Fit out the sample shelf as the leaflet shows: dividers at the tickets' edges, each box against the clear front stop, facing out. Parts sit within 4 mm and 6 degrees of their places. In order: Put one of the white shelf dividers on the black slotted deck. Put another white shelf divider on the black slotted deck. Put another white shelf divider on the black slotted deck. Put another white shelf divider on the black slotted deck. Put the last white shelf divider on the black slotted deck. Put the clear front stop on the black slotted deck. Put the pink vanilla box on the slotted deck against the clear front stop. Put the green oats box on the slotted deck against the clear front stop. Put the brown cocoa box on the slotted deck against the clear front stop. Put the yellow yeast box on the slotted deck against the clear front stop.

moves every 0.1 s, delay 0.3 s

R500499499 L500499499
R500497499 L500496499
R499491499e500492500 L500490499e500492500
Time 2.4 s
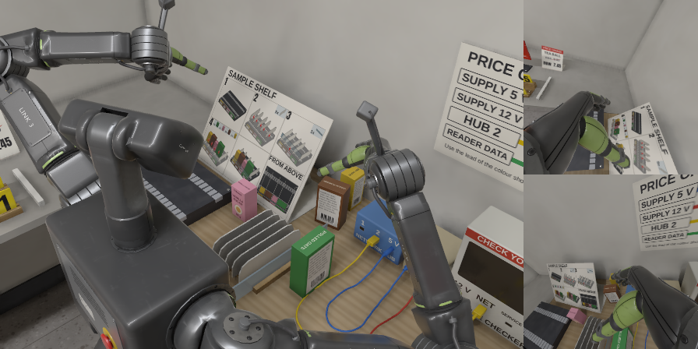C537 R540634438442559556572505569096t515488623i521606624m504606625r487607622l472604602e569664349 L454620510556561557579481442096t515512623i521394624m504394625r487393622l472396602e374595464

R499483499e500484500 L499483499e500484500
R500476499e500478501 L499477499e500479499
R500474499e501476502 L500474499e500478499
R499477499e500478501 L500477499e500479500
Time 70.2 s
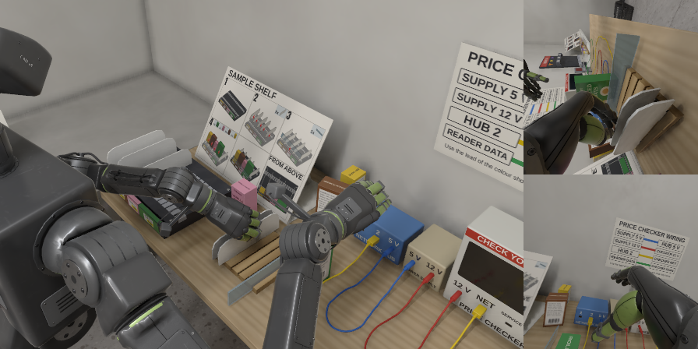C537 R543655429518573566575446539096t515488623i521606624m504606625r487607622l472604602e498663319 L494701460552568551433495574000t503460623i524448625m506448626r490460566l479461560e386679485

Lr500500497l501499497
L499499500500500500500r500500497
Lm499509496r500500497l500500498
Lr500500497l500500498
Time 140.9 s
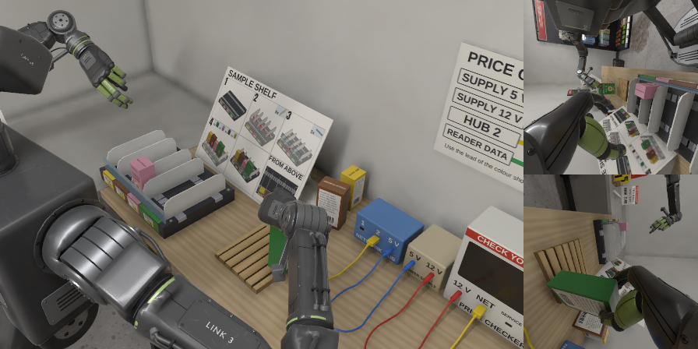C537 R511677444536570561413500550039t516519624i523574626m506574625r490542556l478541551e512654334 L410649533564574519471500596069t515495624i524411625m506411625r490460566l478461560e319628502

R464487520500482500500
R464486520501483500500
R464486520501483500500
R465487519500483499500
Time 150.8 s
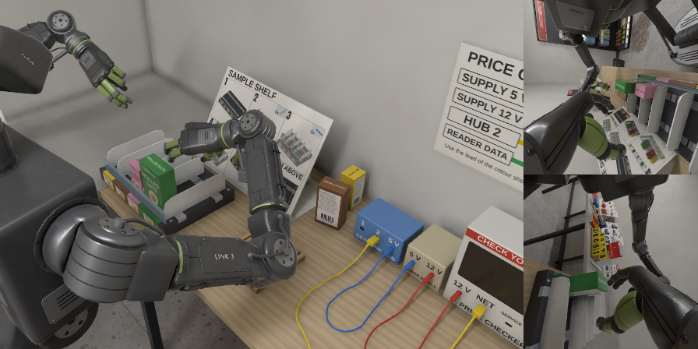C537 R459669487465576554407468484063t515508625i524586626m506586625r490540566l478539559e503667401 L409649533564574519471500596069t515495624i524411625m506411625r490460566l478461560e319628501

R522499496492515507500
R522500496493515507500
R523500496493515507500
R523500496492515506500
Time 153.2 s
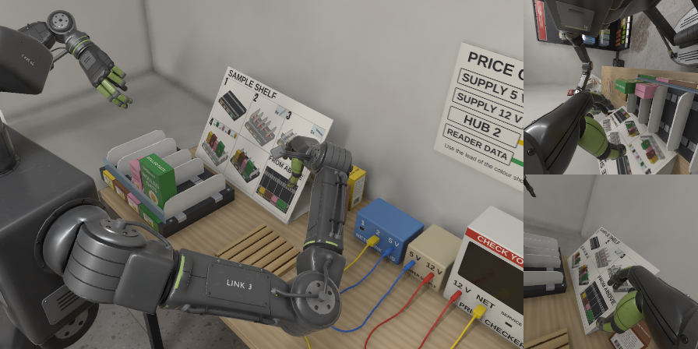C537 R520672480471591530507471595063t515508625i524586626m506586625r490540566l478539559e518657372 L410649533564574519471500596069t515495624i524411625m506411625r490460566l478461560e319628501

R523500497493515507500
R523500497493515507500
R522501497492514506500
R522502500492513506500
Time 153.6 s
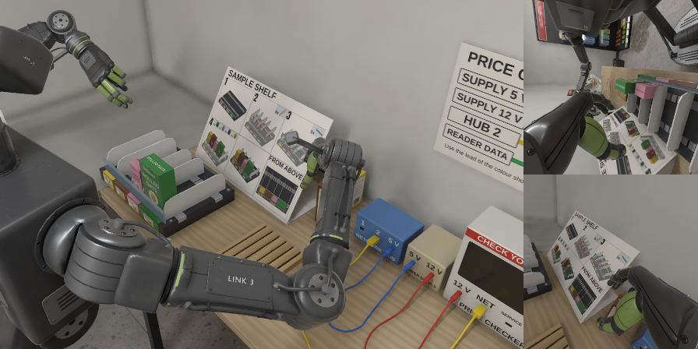C537 R530673478468591526532484593063t515508625i524586626m506586625r490540566l478539559e519654373 L410649533564574519471500596069t515495624i524411625m506411625r490460566l478461560e319628501

R521504504494511505500
R519506512496508502500
R517510518498504501500
R513513519
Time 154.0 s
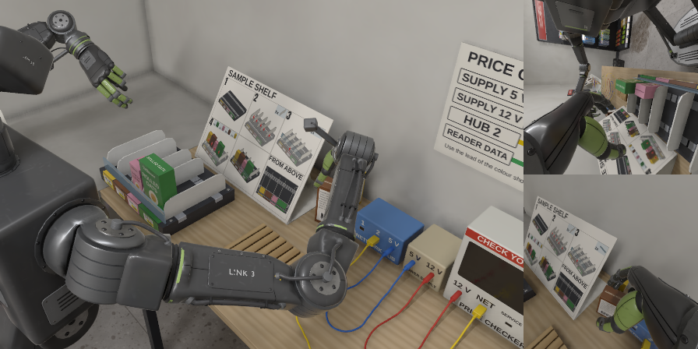C537 R540674479464591523551498586063t515508625i524586626m506586625r490540566l478539559e520651378 L410649533564574519471500596069t515495624i524411625m506411625r490460566l478461560e319628501

R509514515
R504511507
R501506501
hold
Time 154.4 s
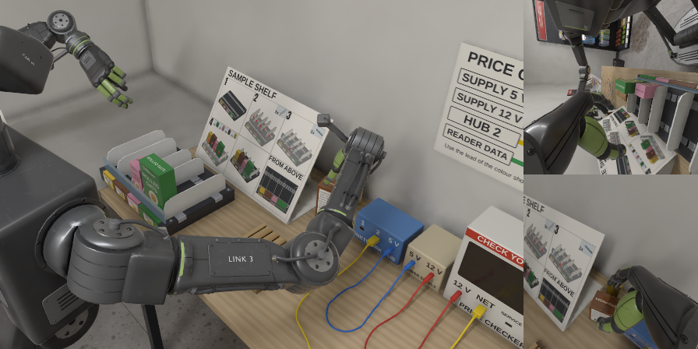C537 R546680487464591522553501585063t515508625i524586626m506587625r490540566l478539559e517650389 L410649533564574519471500596069t515495624i524411625m506411625r490460566l478461560e319628501

hold
hold
hold
hold
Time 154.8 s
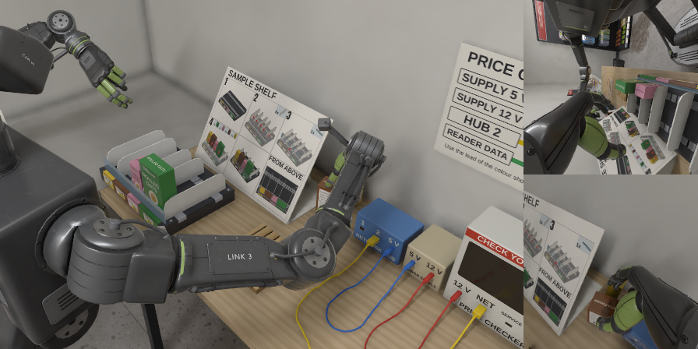C537 R547682487464591522554500584063t515508625i524586626m506587625r490540566l478539559e517651390 L409649533564574519471500596069t515495624i524411625m506411625r490460566l478461560e319628501

hold
R499499499
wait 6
R499502498
R499506498500501500500t500504500i500496500m500496500
R499511498i500499500m500498500
R499514498i500497500m500496500
R499516498t501505500m500497500
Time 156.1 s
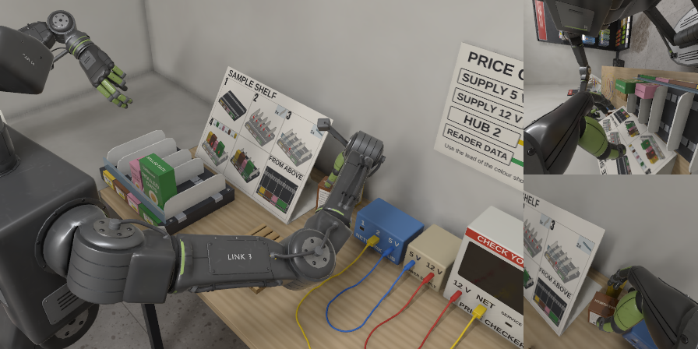C537 R546683487464591522554500584063t515508625i524586626m506586625r490540566l478539559e517652389 L410649533564574519471500596069t515495624i524411625m506411625r490460566l478461560e319628501

R499516498t501512499i500494499m500493499r500500497l501500498
R500512498t500502500i500499500m500498500r501500500l501500500
R500507499t500496500m500501500r500500501
R500503499m500503500
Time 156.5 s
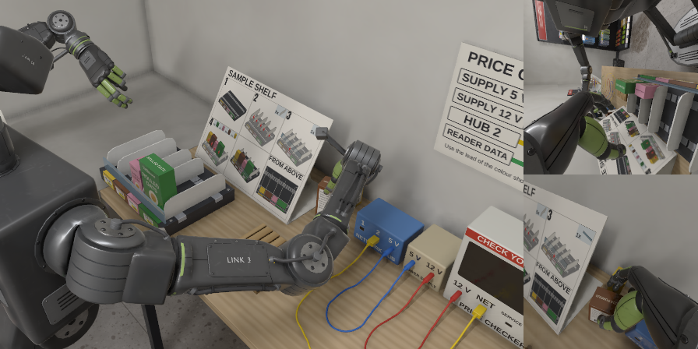C537 R546690487464591523554500584054t515513625i524583626m506582625r490540566l478539559e515655389 L410649533564574519471500596069t515495624i524411625m506411625r490460566l478461560e319628501

Rl500500501
Rm500501500
Rt500506500i500495500m500495500
Rt500506500m500495500
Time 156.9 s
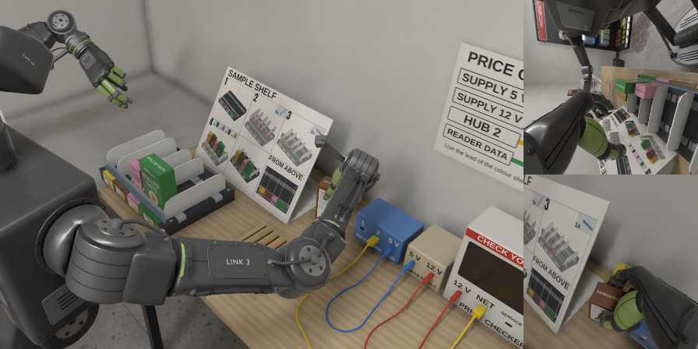C537 R546693487465591523554500584055t515512625i524582626m506582625r490540566l479539559e515656389 L410649533564574519471500596069t515495624i524411625m506411625r490460566l478461560e319628501

Ri500495500m500495500
Rt500504500i500494500m500495500
Rt500504500i500494500m500495500
Rt500504500i500494500m500495500
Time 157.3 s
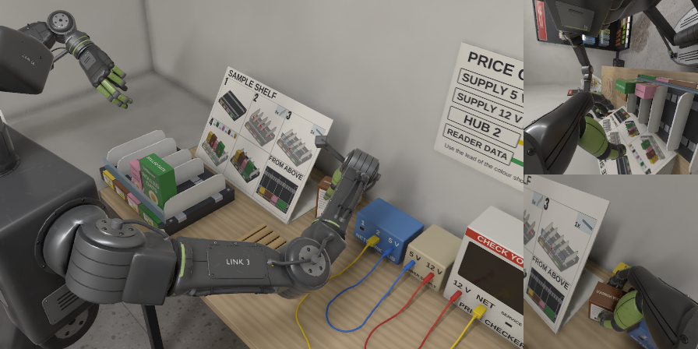C537 R546693487465591523554500584046t515517625i524578626m506578625r490540566l479539560e515656389 L410649533564574519471500596069t515495624i524411625m506411625r490460566l478461560e319628501

Rt500504499i500497499m500499499
Rt501512498i499495499m500497499r500500497l500500498
Rt501519496i499492498m500494498
Rt501519496i499490498m500492498r500500497l501500497
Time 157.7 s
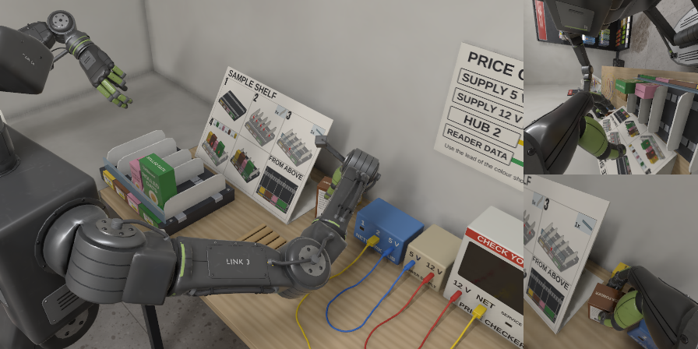C537 R546693487465591523554500584042t515517625i524574626m506574625r490540566l479539560e515656389 L410649533564574519471500596069t515495624i524411625m506411625r490460566l478461560e319628501

Rt501519496i499488498m499490498r500500497l501501497
Rr500500497
Rr500500497l500500498
Rt502519496r500500497l500500498
hold
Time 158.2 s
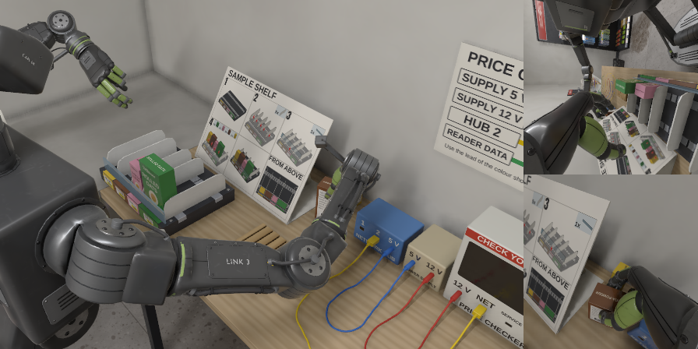C537 R546693487465591523554500584039t515519624i524574626m506574625r490540562l479540556e515656389 L410649533564574519471500596069t515495624i524411625m506411625r490460566l478461560e319628501

R499498498r500501497l500501498
R499493498
R498485496501499500500e504493497
R494475490501497500500r500501498l500501498
R488469483500494500500
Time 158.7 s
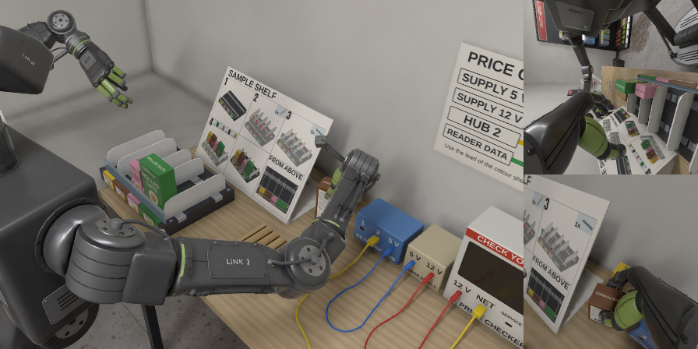C537 R546693487465591522554501584039t515519624i524573626m506574625r490541558l479541553e515656389 L410649533564574519471500596069t515495624i524411625m506411625r490460566l478461560e319628501

R482468474500490500500
R477471468500487501500r499501499
R475473465500486501500
R474474465500486501500
